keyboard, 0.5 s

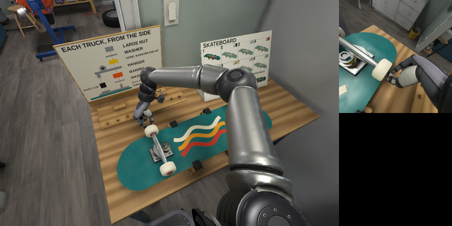R -87 530 349, 37 90 -22, -88 26 -39, 2, tips 12 27 104, 13 48 105, 6 37 55, -8 34 50. Base. Head -25 52. Camera 637, 0 79 62, 100 0 0

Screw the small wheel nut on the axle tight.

> a1 f3 s1 i16 l36 x2 middle 0 1 -2 ring 0 1 -1
